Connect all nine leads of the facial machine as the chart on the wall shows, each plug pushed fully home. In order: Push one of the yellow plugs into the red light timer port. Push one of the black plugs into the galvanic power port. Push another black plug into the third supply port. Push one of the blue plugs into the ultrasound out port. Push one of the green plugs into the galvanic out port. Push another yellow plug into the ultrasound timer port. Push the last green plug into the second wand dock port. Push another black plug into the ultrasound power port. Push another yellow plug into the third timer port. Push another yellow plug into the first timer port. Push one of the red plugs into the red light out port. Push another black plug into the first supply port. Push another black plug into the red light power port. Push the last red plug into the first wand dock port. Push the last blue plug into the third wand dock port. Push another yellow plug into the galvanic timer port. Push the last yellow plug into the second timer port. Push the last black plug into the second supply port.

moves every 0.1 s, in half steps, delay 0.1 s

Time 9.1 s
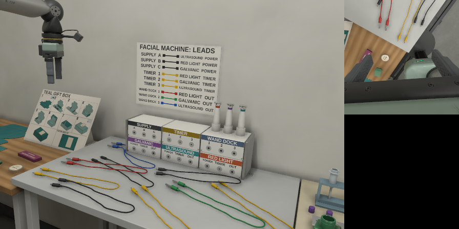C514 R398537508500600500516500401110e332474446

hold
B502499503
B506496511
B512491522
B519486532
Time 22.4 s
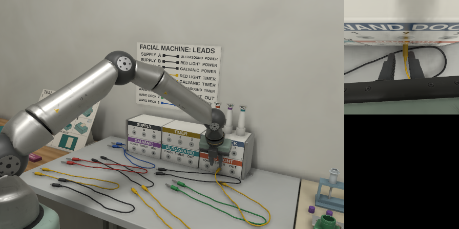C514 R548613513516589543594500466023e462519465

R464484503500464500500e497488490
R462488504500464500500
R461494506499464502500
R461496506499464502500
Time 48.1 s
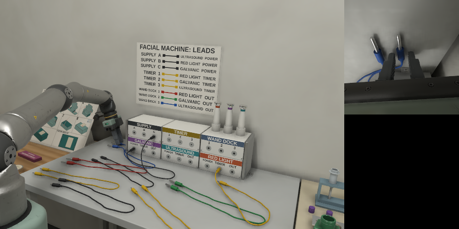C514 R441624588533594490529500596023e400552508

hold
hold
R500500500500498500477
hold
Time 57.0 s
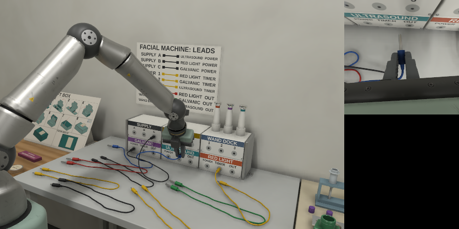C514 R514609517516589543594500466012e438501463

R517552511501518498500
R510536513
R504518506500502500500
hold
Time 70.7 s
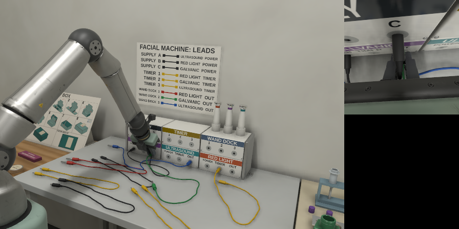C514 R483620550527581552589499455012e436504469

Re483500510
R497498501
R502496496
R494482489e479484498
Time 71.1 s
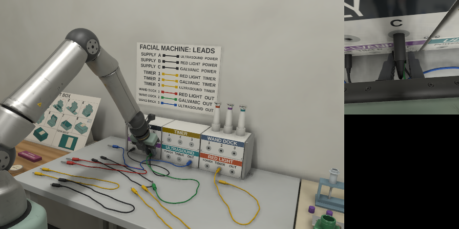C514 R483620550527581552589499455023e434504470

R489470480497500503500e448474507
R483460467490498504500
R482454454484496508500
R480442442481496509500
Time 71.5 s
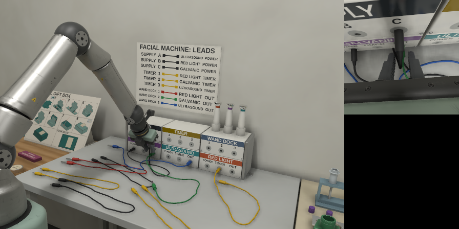C514 R480612545524584548590499456023e419498472

R480436427477496510500
R481432421482486508500
R481430419492474503500
R489436416500466500500
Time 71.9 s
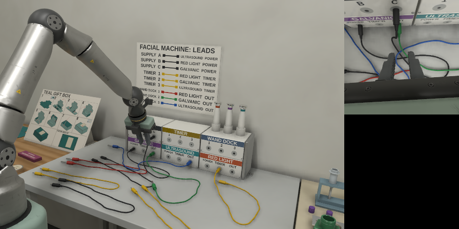C514 R476600531516591538592499462023e410491466

R495444412502462501500
R509460409502460501500
R522478403502462501500
R528506406502462501500e528498475
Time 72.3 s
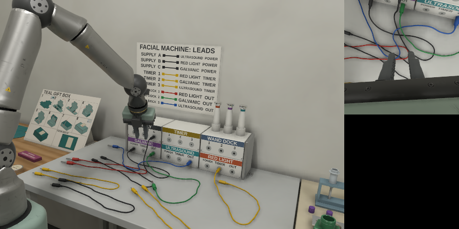C514 R476588511505591542599499488023e411481447

R528534410500462500500
R520560424500462500500
R511578435502462501500
R503584450502462501500
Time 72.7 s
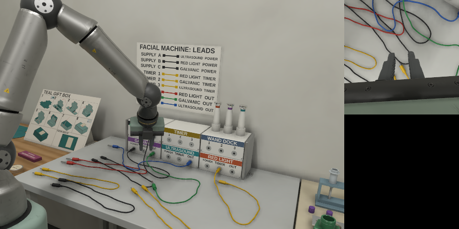C514 R481594492493590542598499517023e420483444

R501576461502462501500
R500560474502462501500
R498546484502464501500
R496528494500474500500
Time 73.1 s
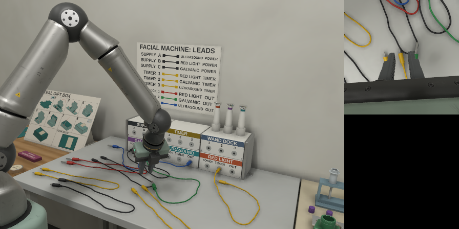C514 R481612482478589540588500548023e436492450

R499510497500488500500
R498502499
hold
hold
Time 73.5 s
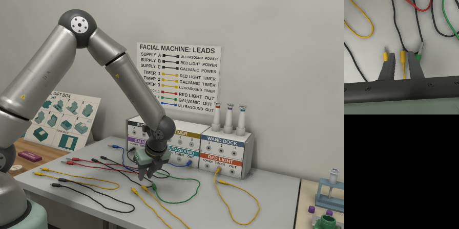C514 R481614482475589538583500556023e437493450

R502510501
R502528501e513516516
R503538499
R500540500
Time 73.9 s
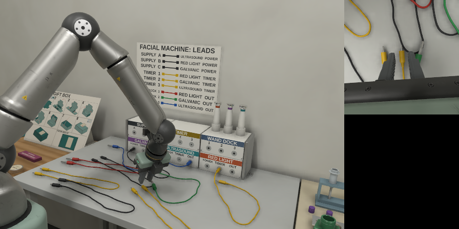C514 R481618482475589538583500556023e439495452

R502532501
R502520501
R501508498
hold
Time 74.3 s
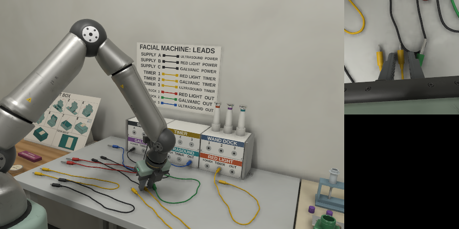C514 R482624482475589538583500556023e443499454

hold
R499500502500502500477
hold
hold
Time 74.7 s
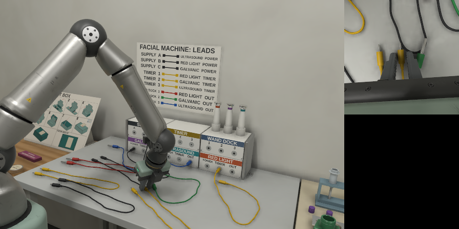C514 R481624482475589538584500555010e443499454

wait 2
R500498500
R500492500
R502482501
R503474503
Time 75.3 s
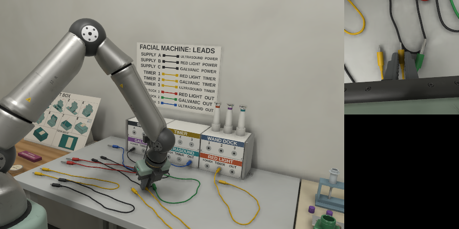C514 R482622482475589538584500555010e442498453

R505464509500508500500
R508458516500520500500
R516458530500528500500
R523462544500532500500
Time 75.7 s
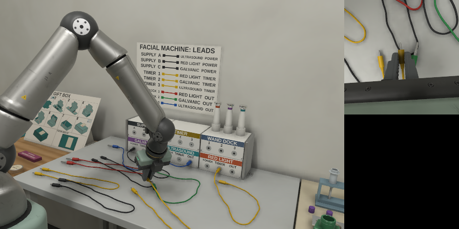C514 R484614486481589541590500543010e436493452

R529470551500534500500
R530478553500534500500
R531484556500534500500e484504524
R533486557501534498500e484506528
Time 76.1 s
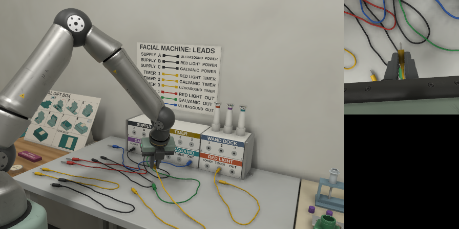C514 R489608496490589544598500522010e433492453

R532488559501534498500
R531490556501534498500
R531494556500534500500
R531496556500534500500
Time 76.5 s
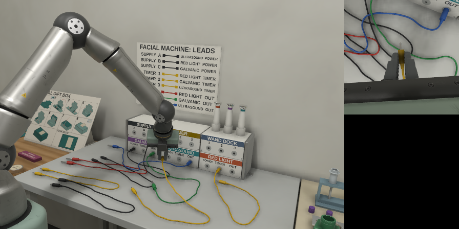C514 R497606510504589545600500492010e430495461

R532504554501534498500
R532514554501534498500
R529524551500534500500
R527534544500532500500
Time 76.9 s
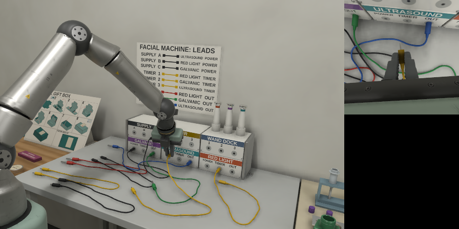C514 R504608521514589543595500470010e429499468

R522540535501524498500e501540544
R516544528501516498500
R511538522
R507530514
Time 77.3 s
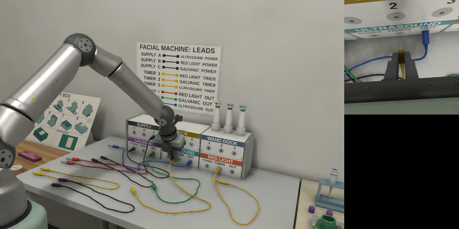C514 R508618529521589540589499454010e431509478

R506516507
hold
hold
hold
R500500504
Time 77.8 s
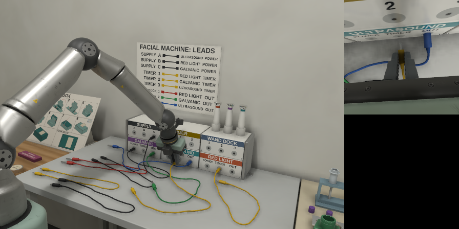C514 R509620530521589540589499455010e432511479

R501498509501500503500
R503498514
R507500514
R507502516
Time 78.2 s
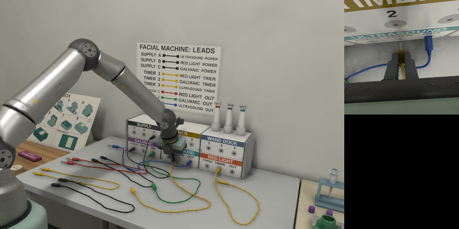C514 R510620532520589541589500455010e432512480

R508500518
R508498518
R511498522
R510500523
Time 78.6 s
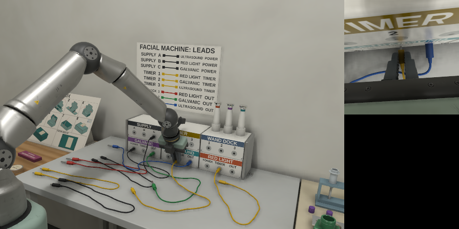C514 R511620535520590540589501455010e432515482

R513500527
R511500522
R509500519
R504500510
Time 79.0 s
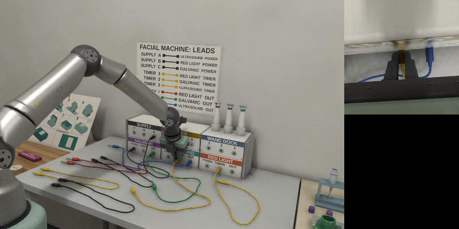C514 R512620536519590539589501455010e433516483

R500500500
R498500499
hold
hold
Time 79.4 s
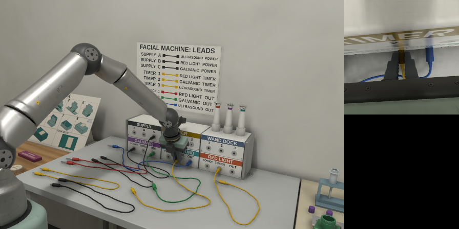C514 R512620536520589541589500455010e433515481

R498500499500500500514
hold
hold
hold
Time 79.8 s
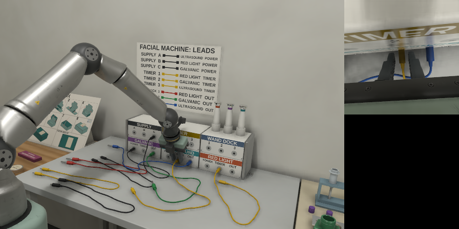C514 R511620536520589541589500455024e433514481

R500498500
R500496500
R498488495
R496476490
R490466477500494500500e485474485
